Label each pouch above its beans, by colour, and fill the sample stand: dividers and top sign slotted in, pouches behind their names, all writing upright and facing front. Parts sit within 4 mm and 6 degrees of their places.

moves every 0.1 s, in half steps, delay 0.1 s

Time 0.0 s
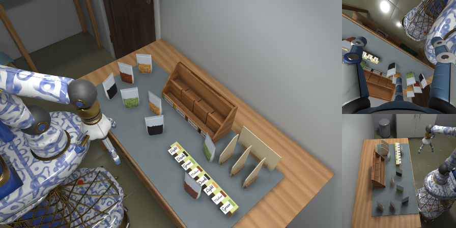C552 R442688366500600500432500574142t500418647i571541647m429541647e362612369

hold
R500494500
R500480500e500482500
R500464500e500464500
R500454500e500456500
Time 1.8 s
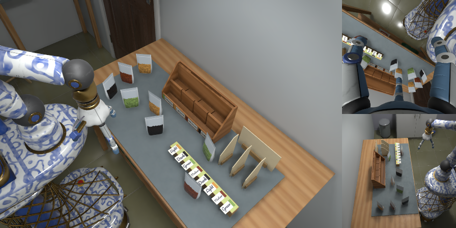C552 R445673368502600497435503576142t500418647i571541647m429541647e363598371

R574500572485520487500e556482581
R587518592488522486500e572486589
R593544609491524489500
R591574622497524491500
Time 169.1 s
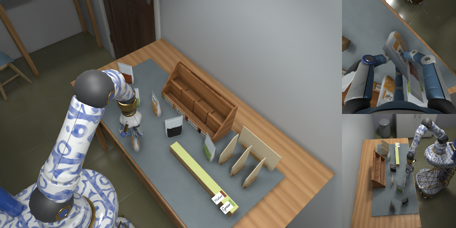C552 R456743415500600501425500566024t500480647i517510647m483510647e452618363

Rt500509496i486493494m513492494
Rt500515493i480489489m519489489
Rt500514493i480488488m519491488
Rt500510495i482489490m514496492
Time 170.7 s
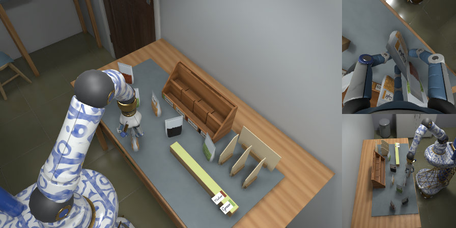C552 R456743415500600501425500566041t500479645i529518646m472513648e452618363

Rt500500501m485510502
Ri501500500m485510500
Rm485509499
Rm488508498
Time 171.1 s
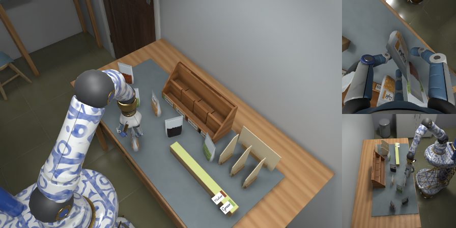C552 R456743415500600501425500566059t500479647i532519647m453527650e452618363

Rm488507497
R500496500m490506497
R503478500
R504456501
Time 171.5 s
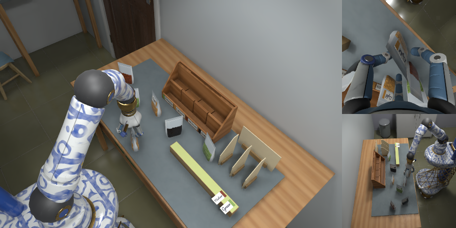C552 R456743415500600501425500566068t500479647i532519646m441534648e452618362

R503440500
R504434498497502500500
R518440485490508493500
R535454471485512487500
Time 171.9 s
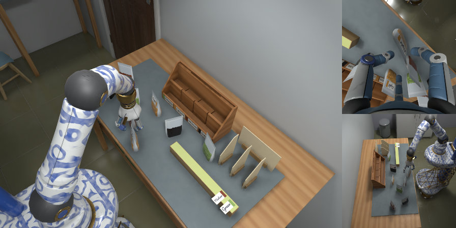C552 R458728414502600498427503568069t500479647i532519646m439535647e448611355

R559470451482516480500
R580484434481516475500
R592502425482516473500
R596516426483516471500
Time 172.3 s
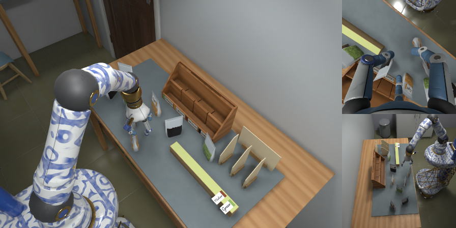C552 R472724402515598486436521574069t500479647i532519646m439535647e446609353

R596530426485516470500
R596538428485516470500
R596542428487514469500
R596542428488514468500
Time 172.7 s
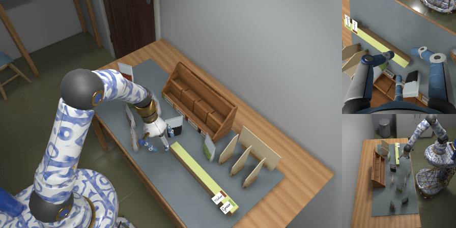C552 R493731386533590473452541577069t500479647i532519646m439535647e448611356

R596540428488514468500
R596540428488512468500
R593540426490510469500
R590544424490510469500
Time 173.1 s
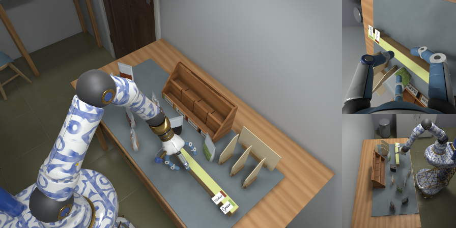C552 R517740368550577460473558577069t500479647i532519646m439535647e454622366

R585546420489508470500
R582548418486506471500
R568542423486504475500
R555536431487502481500
